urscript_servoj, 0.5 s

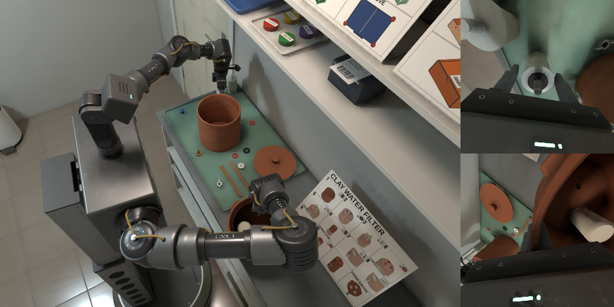R joints 106 29 -120 122 -44 -12 33, 487 -119 192, 22 32 -92, -54 -75 -39, 8. L joints 89 42 -127 43 -61 26 -100, 585 578 89, 0 0 -100, -30 -95 0, 72. Torso joints 854. Base. Camera 152 -627 1317, 22 54 -81, 93 -36 1
servoj([1.8539, 0.5052, -2.1019, 2.1295, -0.7744, -0.2097, 0.5796]) # right
rq_move(235) # right
servoj([1.5513, 0.7349, -2.2216, 0.7503, -1.0707, 0.4565, -1.7416]) # left
rq_move(88) # left
set_torso([0.854])
set_base([0.000, 0.000, 0.0000])

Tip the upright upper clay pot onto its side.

servoj([1.8381, 0.6817, -2.0976, 2.2451, -0.6377, -0.1352, 0.1479]) # right
rq_move(255) # right
servoj([1.5525, 0.7398, -2.2179, 0.7599, -1.0700, 0.4492, -1.7387]) # left
